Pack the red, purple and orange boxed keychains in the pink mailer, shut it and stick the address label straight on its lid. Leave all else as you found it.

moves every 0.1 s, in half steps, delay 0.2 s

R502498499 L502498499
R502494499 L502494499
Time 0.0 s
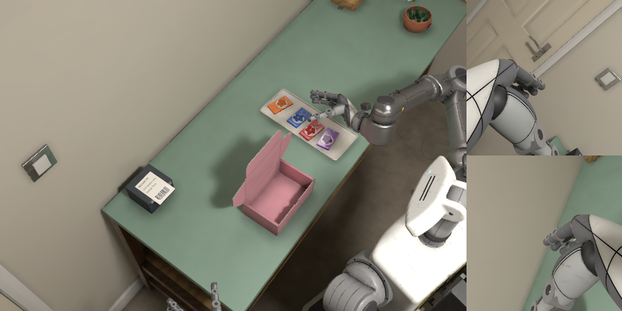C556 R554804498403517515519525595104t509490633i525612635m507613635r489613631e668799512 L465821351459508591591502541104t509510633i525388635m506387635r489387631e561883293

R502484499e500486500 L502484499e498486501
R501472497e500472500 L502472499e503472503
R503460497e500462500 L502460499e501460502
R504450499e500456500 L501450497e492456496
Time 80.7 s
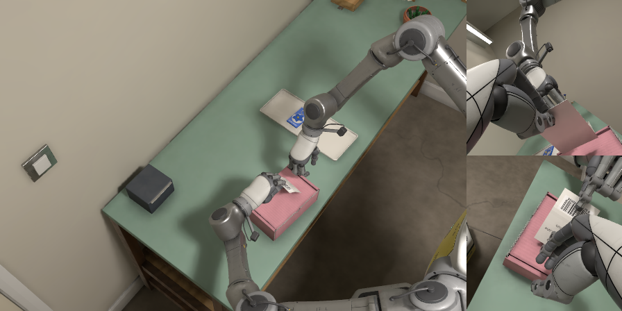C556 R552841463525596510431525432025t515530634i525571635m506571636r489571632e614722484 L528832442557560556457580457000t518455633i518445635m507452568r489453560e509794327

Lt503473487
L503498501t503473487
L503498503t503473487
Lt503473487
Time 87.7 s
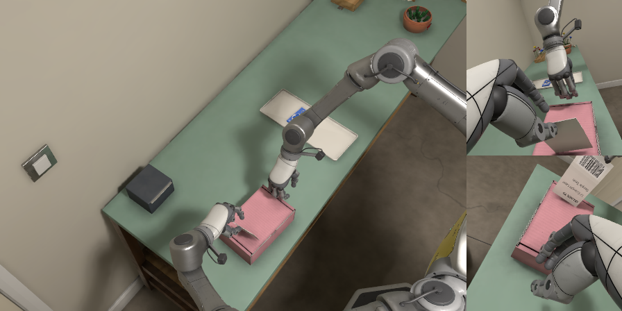C556 R536848447525596510431525432025t515530634i525571635m506571636r489572631e600734476 L495826407546585525474540412009t516467634i517433635m506453580r489456571e505762305

R466498469500494500500
R464500468500494500500e473530478 L504500501i501504500
R471508476e478538486 Li500504500
R485518486501498502500 Li500504500
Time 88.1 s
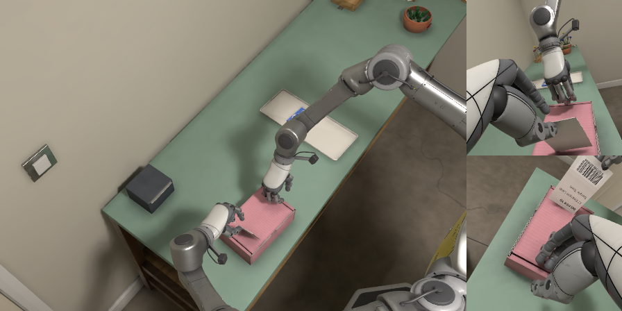C556 R530848442525596511433525430025t515530634i525571635m506571636r489572631e596735472 L495826407546585525474540412006t516467634i517436635m506453580r489456571e505762305

R496522495499498503500 Li500505500
R501522497 Li501505500
R503516497 L504492499i501505500
L502480499t501491498i501506497m500500499
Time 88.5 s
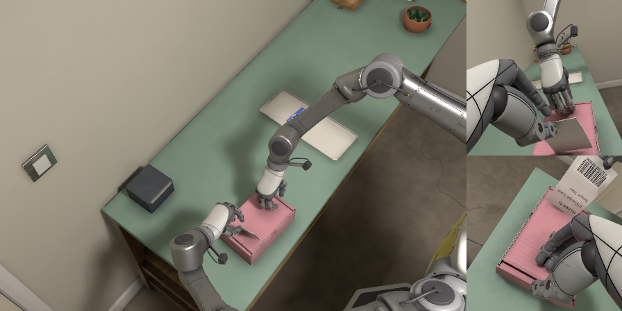C556 R526852439524597511434524428025t515530634i525571635m506570635r489572631e593741471 L496827407546585525474540412004t516467634i517441636m506453580r489456571e505762306

Rm500504501 L503472501t502480494i503515492m500500497r500500497
Rm501505502 L503472501t503471488i505523486m501500496
Ri500502501r500502501 L502480499t502474489i504523487r500500497
Rm501506502 L503488501t502475489i504523487m500500497r500500497
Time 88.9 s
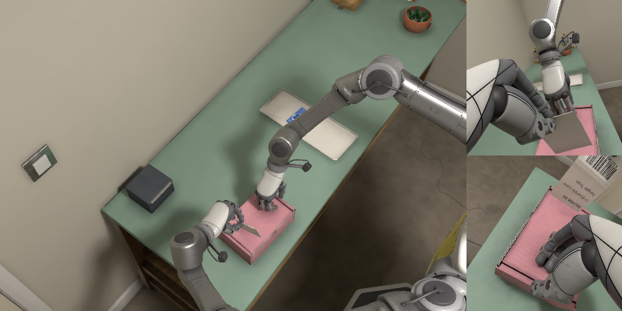C556 R525853439523597511434524428023t515530634i525570635m506568634r489571631e593743471 L496822407546585525474540412000t517460633i519447633m506453578r489456569e505760305

L503496501t502476489m500500497r500500497
Ri500503501m500507503r500502501 Lt502476489m500500497r500500497
Lt502477490m500500497r500499497
Rm500507503r500503501 Lt502477490m500500497r500499497
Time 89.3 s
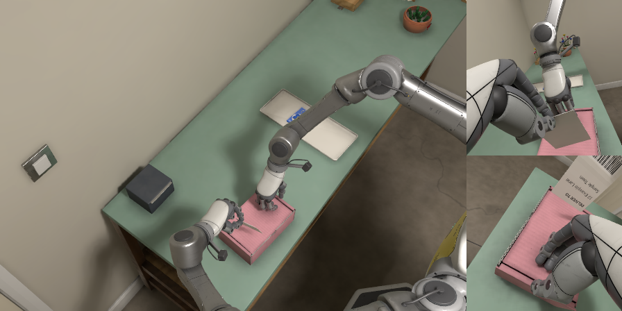C556 R525853439523597511434523428023t515530634i525570635m507569634r489571631e593743471 L496821407546585525474540412000t517459632i519448633m507453573r489456565e506758305

Rm500508503 Lt502477490m500500497r500499497
Ri500503500 L501498502t502477490m500500497
Rm500508503 Lt502477490m500499497r500499498
Ri500503500m500509503 Lt502477490
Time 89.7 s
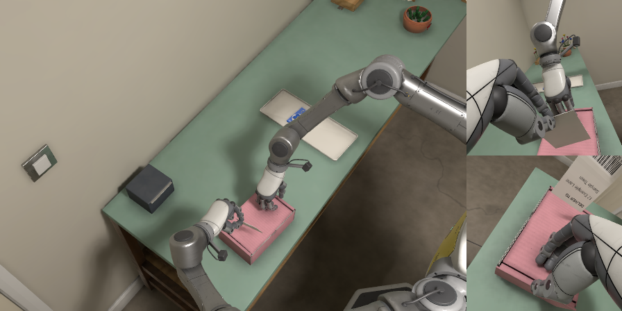C556 R526852439523597511434523428023t515530634i525570635m506569634r489571631e593743471 L496821407546585525474540412000t517459633i519448633m507452570r489455561e506759305

L502498499t502477490r499499499
Lt502477490
R506508504m500510504 Lt502477490
R517508518r501503501 Lt502477490
R528508533m500510504 L504498505t502477490
R536510543501498497500i500499500r500500501 L519500523504502499500t502477490
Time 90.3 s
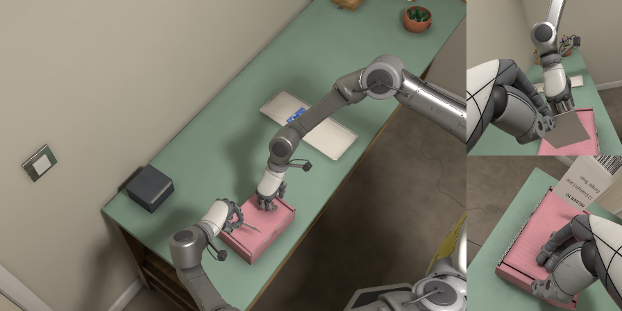C556 R526852439523597511434523428025t515530634i525573635m506571635r489572631e594742472 L496821406546585525474540412000t517459633i519448633m507451568r488454560e506759305

R537514546i500498500m500503503r499498499 L531500540508504499500t502477490
R539514546m500501503e521516531 L535502547510504499500t502477490
R537514544m500502503e524518532 L535502545512504498500t502477490
R535512541 L534502543512504498500t502477490
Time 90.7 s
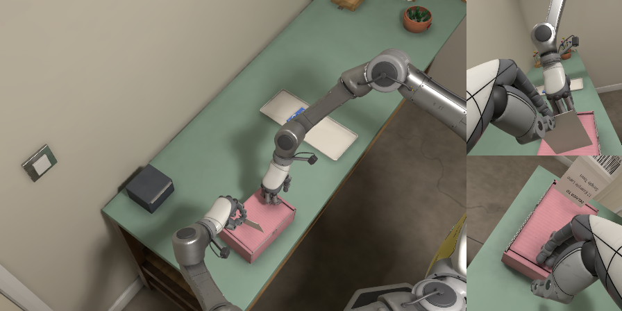C556 R531852447522597511435523428026t515530634i525572635m507573635r489573632e600742479 L500821412547584528473544414000t517459633i519448633m507451568r488454560e505761308

R533510539 L531502542510504499500t501477490
R533510539m499503501e521514524 L531504540510504499500t501477490
R532504538m499501500e524516528 L533504541512504498500t501477490
R532500538501498497500m499498499 L535504541513504500500t501477490
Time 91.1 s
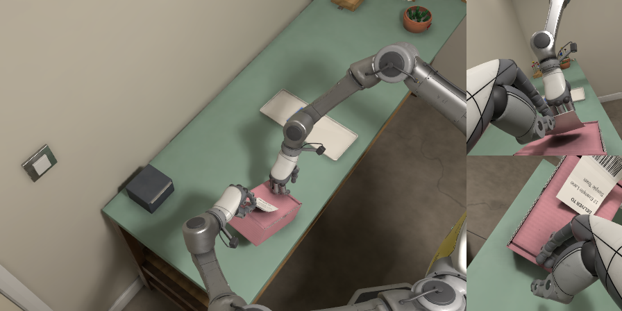C556 R538853455523597511435523428027t515530634i525571635m507575638r488572631e606743486 L507821422549581533471551419000t517459633i519448633m507451568r488454560e504767313

R531492534m500496498 L535504539511504501500t501477490
R522478520m500496498 L532508538510504499500t501477490
R512462511e516486509 L530508538510504499500t501477490
R511456513e522488514 L529510534510504499500t501477490
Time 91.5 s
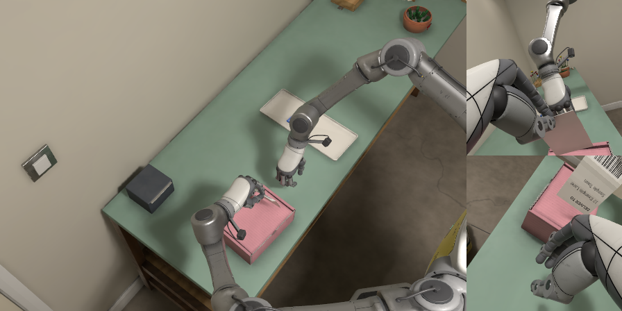C556 R544853463523597512436524427026t515530634i525571635m506573636r488572631e611742490 L513823431551577538468558425000t517459633i519448633m507451568r488454560e504773319

R516456516 L529510534510504499500t501477490
R522460520 L530510536508502499500t501477490
R522468522 L531510536508502499500t501477490
R513482513 L530510536510504499500t501477490
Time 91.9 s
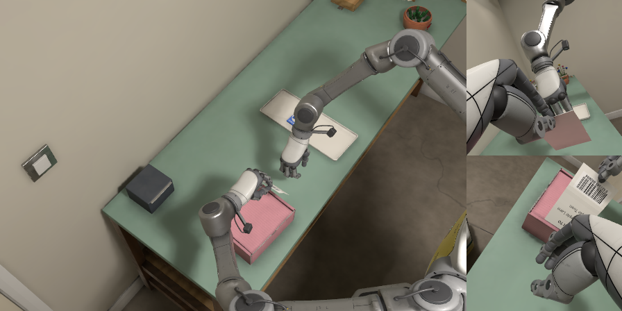C556 R547844466523597512436524427025t515530634i525571635m506571636r488572631e617736493 L519825439554573541467564430000t517459633i519448633m507451568r488454560e505779325

R505494502 L526508531508504499500t501477490
L517504518504502501500t501477490
L506500504t501477490
Lt501477490
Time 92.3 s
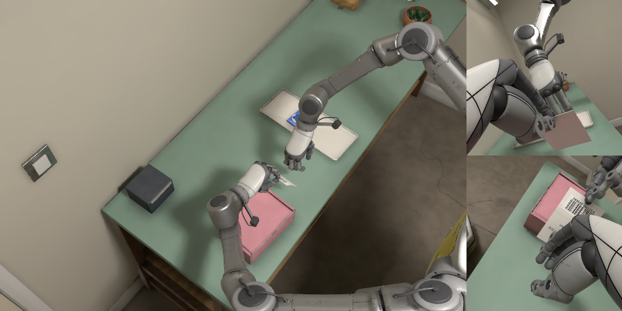C556 R549841468524597512436524427025t515530634i525571635m506571636r488572631e619735494 L525827446555571544466568435000t517459633i519448633m507451568r488454560e506783330

Lt501477490
Lt501477490
Lt501477490
R494498489 L494498489t501477490
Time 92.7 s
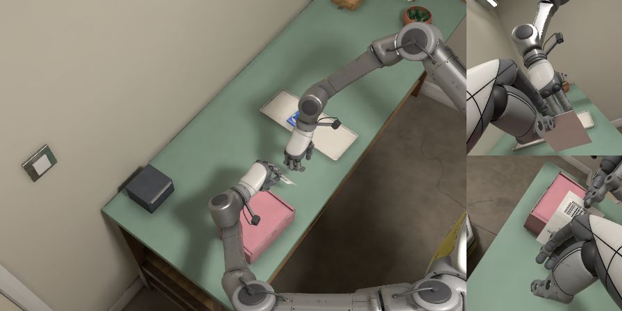C556 R549841468524596512436525427025t515530634i525571635m506571636r488572631e619735494 L525827447555571544465568435000t517459633i519448633m507451568r488454560e506784331

R479498471 L479498471t501477490
R470498457500502500500 L470500457t501477490
R468498452 L467500454t501477490
R467498454 L465498455500502500500t501477490
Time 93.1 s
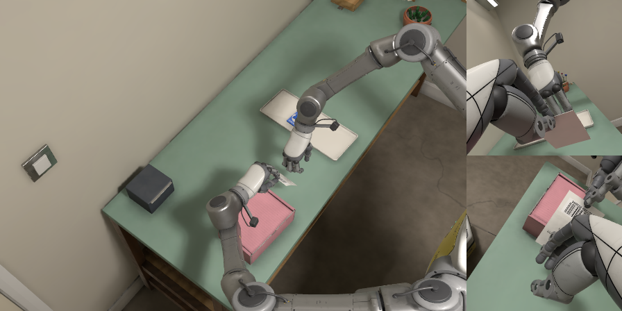C556 R546841464524596511436524427025t515530634i525571635m506571636r488572631e615735491 L522827443555571545465568435000t517459633i519448633m507451568r488454560e506783327

R468498456 L468498456t501477490
R470498457 L470500457t501477490
R470498457501502502500 L470500457500502500500t501477490e499492490
R470498455 L469498458t501477490
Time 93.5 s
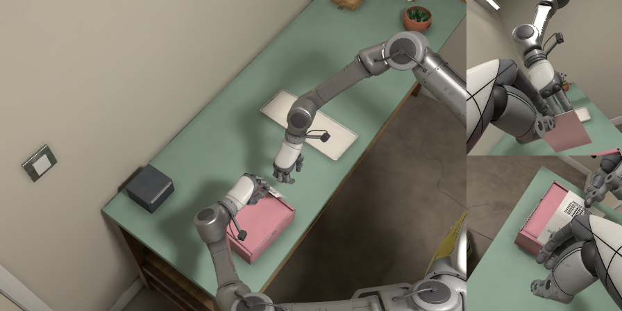C556 R538841454524596511435525428025t515530634i525571635m506571636r488572631e607736485 L514828433555570544465568436000t517459633i519448633m507451568r488454560e506782321

R470498457 L471498459t501477490
R479498471 L479498471t501477490i505523487
R494500487 L494498489t501477490
Lt501477490
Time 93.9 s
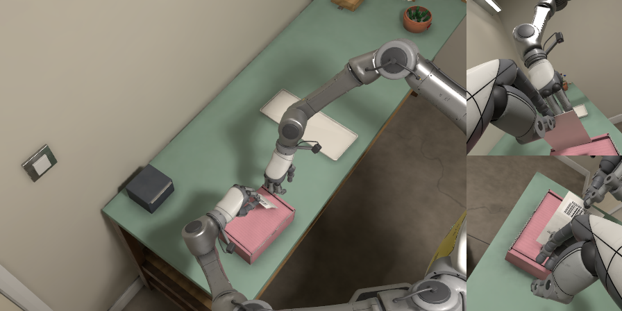C556 R531841446524596511435525428025t515530634i525571635m506571636r488572631e602736479 L507828425556570544465568436000t517459633i519448633m507451568r488454560e506780318

Lt501477490
Lt501477490
Lt501477490
Lt501477490
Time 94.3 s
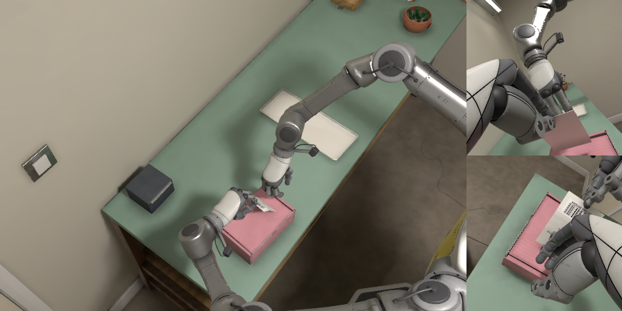C556 R530841445524596511435525428025t515530634i525571635m506571636r488572631e601737478 L506828424556570544464568436000t517459633i519449633m507452568r488454560e506780317

L503498497t501477490
L504498499t501477490
Lt500477490
Lt500477490
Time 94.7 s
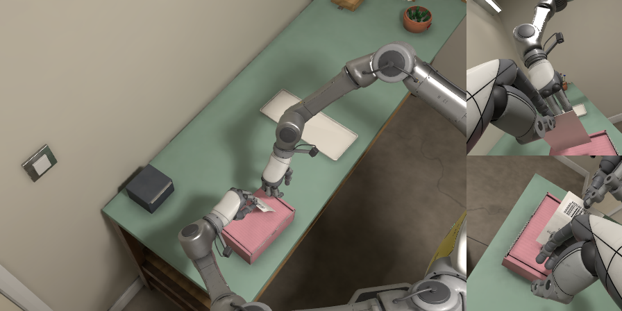C556 R530841444524596511435525428025t515530634i525571635m506571636r488572631e601737478 L506828423556570544465568436000t517459633i519449633m507452568r488454560e506780317

Lt500477490
L504500501t500477490
L509512501497498503500t500477490
L511524501496498506500t500477490
L502528493499498503500t500477490
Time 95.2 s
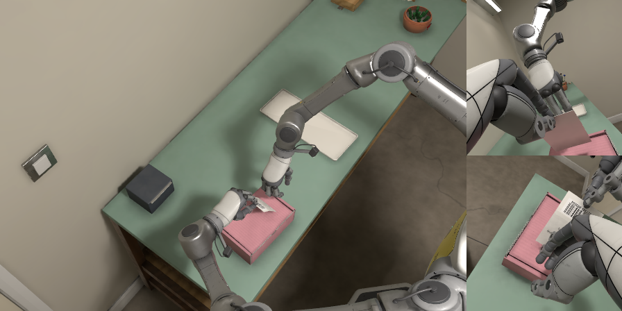C556 R530841444524596511435525428025t515530634i525571635m506571636r488572631e601737478 L506828423556571544464568436000t517459633i519449633m507452568r488454560e506780317

L493526486t500477490
L487526481504500499500t500477490
L487524481505500496500t500477490
L488528483505500496500t500477490
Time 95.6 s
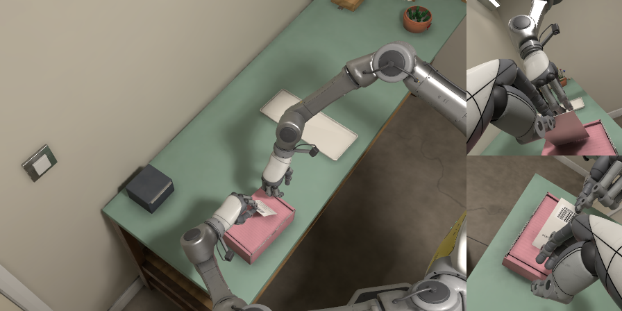C556 R530841444524596511435525428025t515530634i525571635m506571636r488572631e601737478 L506834422554572544464567434000t517459633i519449633m507452568r488454560e506783316

R501500497 L489528487503500497500t500477490
R488506483 L494532487503500497500t500477490
R474514467 L494532489503500497500t500477490
R469520460 L495534491505500496500t500477490
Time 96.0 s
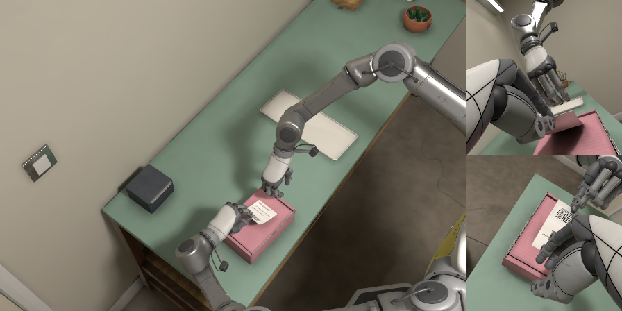C556 R530841444524596511435525428025t515530634i525571635m506571636r488572631e600737478 L502840418556569546466570437000t517459633i519449633m507452568r488454560e507788317

R470520462 L498530494t500477490
R478522472 L502516499502500499500t500477490
R487524481 Lt500477490
R497526491 L504498501t500477490
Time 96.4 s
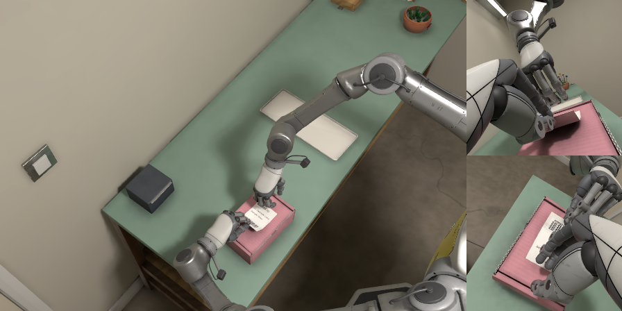C556 R522846436524596511435525428025t515530634i525571635m506571636r488572631e593743470 L501848416558565549468573439000t517459633i519449633m507452568r488454560e510796320

R501526496 Lt500477490
R501524497 Lt500477490
R501522497 Lt500477490
R504516501 Lt500477490
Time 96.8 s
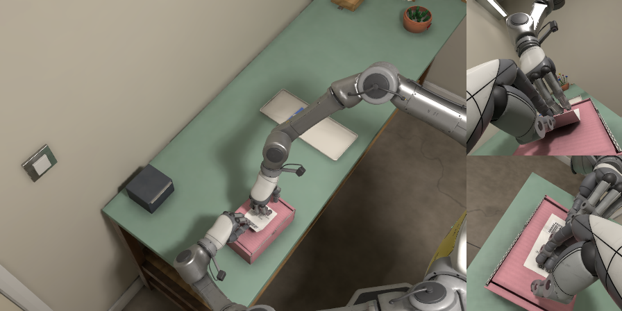C556 R521851434524596511435525428025t515530634i525571635m506571636r488572631e591747469 L501848417558565549468573440000t517459633i519449633m507452568r488454560e510796320

Rm500504502 Lt500476490
R506512504i500503501m501505502 Lt500476490
Rm501506503r501503502 Lt500477490
Ri500504502m501507503r501504502 Lt499483493i503517491
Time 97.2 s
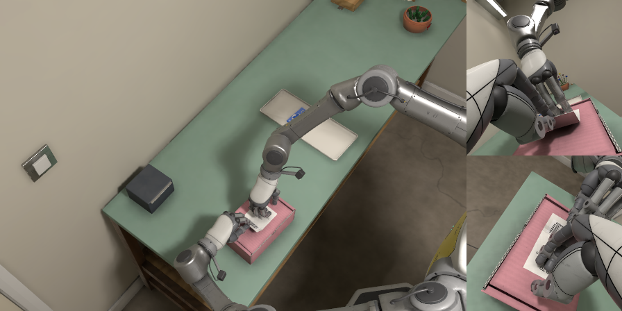C556 R520853433523597511434524428022t515530634i525569635m506567634r488570630e591749469 L501848416558565549468573440000t517459633i519449633m507452568r488454560e510796321

Ri500505502m500508504 L504498499498500501500t500495498i501505498
Rm500509504r500505502 L503498497t500501500i500499500
Ri501506501m500509503 L504500492496500501500
Rm500510503r500505502 L506500492493500505500i500499500
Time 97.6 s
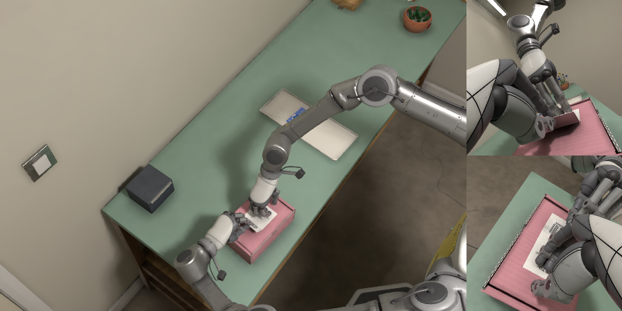C556 R520853433523597511434523428022t515530634i525569635m507568634r489570631e591749469 L501848416558566548468573439000t517460633i519448633m507452568r488454560e510796320

Ri501507501 L507496495487500511500t500501500i500499500
R506508504m500511504r499506502 L506494500481500517500t499502500i499497500
R508492506 L508494504476500521500
R511474509i500506501m500511504 L508492506474500524500t500502499
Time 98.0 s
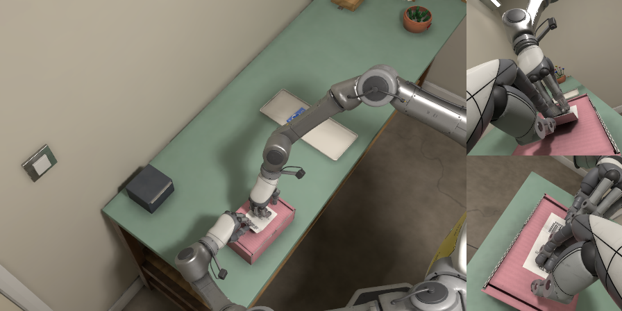C556 R520853433523597511434524428023t515530634i525570635m507569634r489570631e591749469 L501849416553573544464566434000t517461633i519447633m507452568r488454560e509793319

R519464519i499500500r500501500 L508494504472500524500t500502499i500499500e486436509
R529462528i499496500m500497499r500497499 L508494504472500524500
R535468532m500493498r500496499 L510496505473500526500
R531478529m500492498r500497499 L508498504473500526500
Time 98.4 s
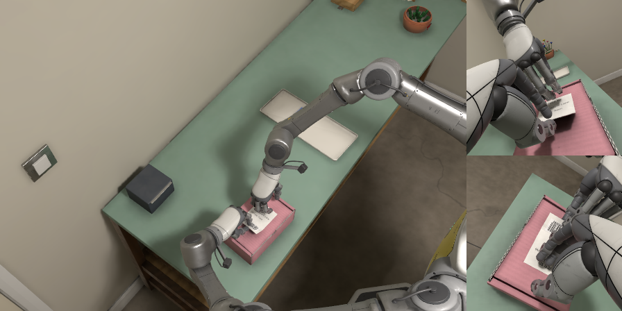C556 R523846437523597511435524428030t515530634i525574636m507579638r488575632e594742472 L502849416537589525453542422000t516464632i518445633m507452568r488454560e505777318

R519488517 L506498504472500524500
Ri500499499m500498499 L506498504472500524500t500499500
L505500502472502524500t500499501
L506500504473502526500
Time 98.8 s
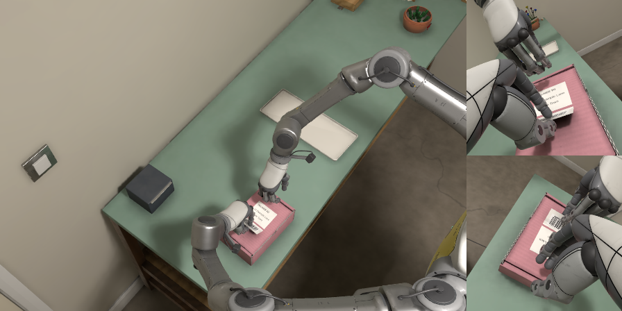C556 R527844441524597511435524428025t515530634i524571636m507571636r488572631e598739476 L502850416520598506448515416000t516464632i518445633m507452568r488454560e504764323

L508500506473500526500t499503502i499495502m500501512r501503511
L508500506472500524500t500496499i500501500m500501510r501503509
L506502504474500524500t500496499i500501500m500501506r500501505
L505502502477500520500t501492498i501505498m500500497r500499498
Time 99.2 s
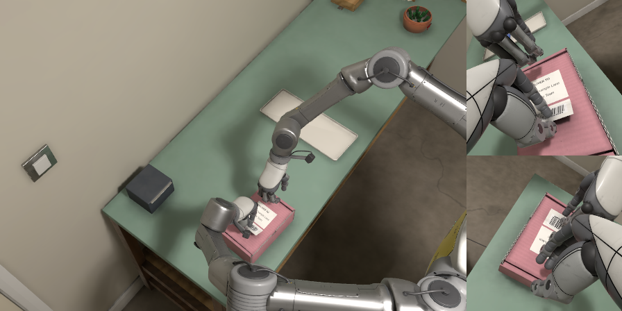C556 R527844441524596511435525428025t515530634i524571635m507571635r488572631e597739476 L502851416503599488447492416003t516466634i518442634m507453574r489456566e504754331

L504502501487500513500t500496500i500498500r500500497
L502504499t499502501i498490502m500501504r500501504
L501506497t499504502m500501504
L501508496m500501504
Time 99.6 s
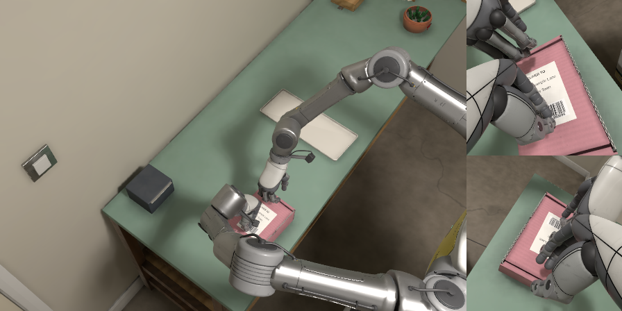C556 R527844441524596511435524428025t515530634i524571635m507571635r488572631e597739476 L502852416491597476449475418000t517460633i518444633m507453574r489456566e507745342

L501508497m500499502
L502508499498500501500
R503500501 Li499497501
hold
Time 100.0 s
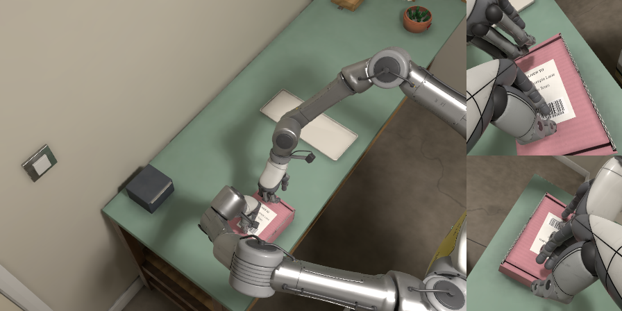C556 R528843441524596511435524428025t515530634i524571635m507571635r488572631e597739476 L502853416491597476449475418003t516464635i517438634m507453580r489457571e506746342

Li499495502
Li499494502
Li499493502
L501506496i499492502
L498490494502500499500
L497464491504500499500i498492502
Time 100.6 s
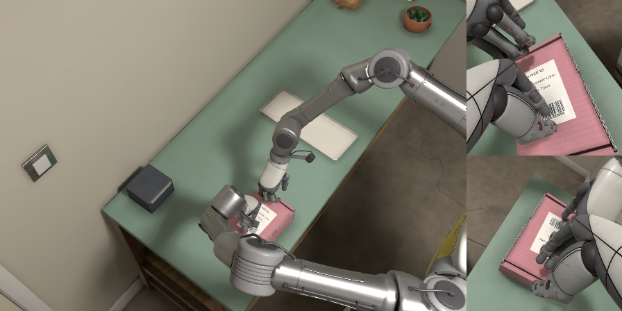C556 R528844441524596511435524428025t515530634i524571635m507571635r488572631e597739476 L502853416491597475449475418003t516464635i517438635m507453580r489457571e506746342

L490456482513500494500i499496501
L479468469523498488500i500502500
R491500486 L473488459530498483500i501504499
R471504466 L468496456532498483500
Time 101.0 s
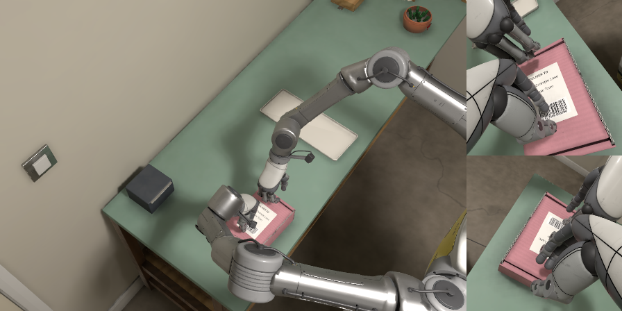C556 R527844441524596511435524428025t515530634i524571635m507571635r488572631e597739476 L499847414495598482448482416006t516464635i516430637m507453580r489457571e505746331

R460512450 L463502456533496484500
R457516449 L466502457533496484500
R461522454 L469502458532496483500
R467526459 L469500460535496484500
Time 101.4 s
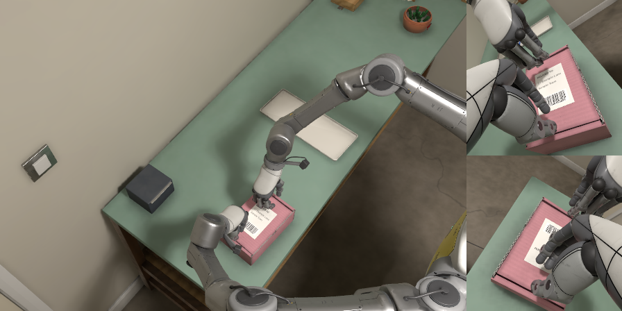C556 R520846433524596511435525428025t515530634i524571635m507571635r488572631e590744467 L492846405507600506450509414004t516464635i517435636m507453580r489457571e504759311

R479528471 L472506461535498484500
R494528487 L475512464533498484500
R502520499 L483522474533496484500
R506512504 L490532482532496483500
